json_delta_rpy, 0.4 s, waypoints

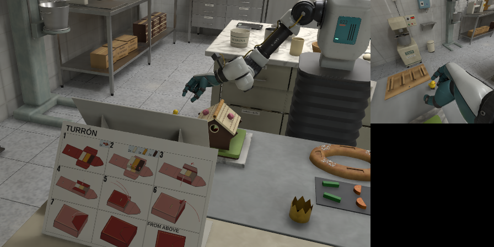R 390 -568 138, 52 -44 -73, -65 -76 0, 29, tips 15 16 124, 15 78 126, 7 44 74, -10 41 66, -22 39 59. Base. Camera 1727 -214 730, -86 -23 -46, -29 96 5

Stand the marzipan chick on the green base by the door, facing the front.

{"arm": {"position": {"x": -31.7, "y": -43.5, "z": -59.5}, "rotation": {"roll": -3.2, "pitch": -4.1, "yaw": -11.2}, "thumb": {"thumb_x": 0.1, "thumb_y": 0.1, "thumb_z": 0.0}, "index": {"index_x": 0.0, "index_y": 0.1, "index_z": 0.0}, "middle": {"middle_x": 0.0, "middle_y": 0.1, "middle_z": 0.0}, "ring": {"ring_x": 0.0, "ring_y": 0.0, "ring_z": -0.4}, "little": {"little_x": 0.2, "little_y": 0.0, "little_z": 0.0}}, "base": {"forward": -0.1, "left": 0.1, "turn_left": 0.0}}
